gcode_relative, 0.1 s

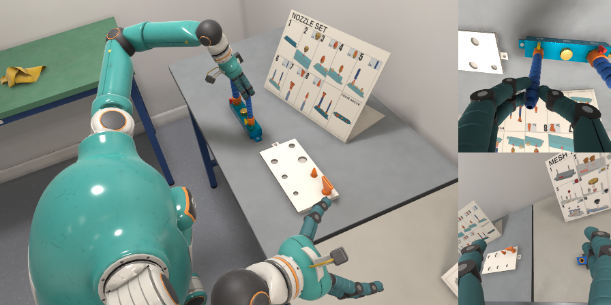R 387 -320 329, 83 25 -50, 2 -91 -42, 126, tips 0 -75 146, 12 74 147, -12 74 147. L 468 335 173, 32 -8 -94, 0 100 -8, 7, tips 0 12 144, 12 -12 146, -12 -13 146. Base. Camera 175 -558 885, 15 68 -72, 92 -36 -14

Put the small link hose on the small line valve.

T2 G91 G1 X0.0 Y0.0 Z0.0 A0.0 B0.0 C0.0 S0.0
